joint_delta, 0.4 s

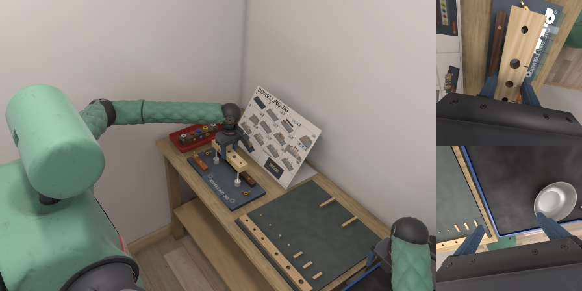R joints 59 49 -60 97 -109 97 -139, 810 -331 200, 0 0 -100, 0 -100 0, 110. L joints 49 58 -56 100 69 -91 -53, 756 424 141, 0 0 -100, -100 -2 0, 43. Torso joints 794. Camera 72 -575 1210, 41 65 -65, 85 -53 1

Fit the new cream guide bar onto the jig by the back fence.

R500500500499500500500500 L488506495491495519489490
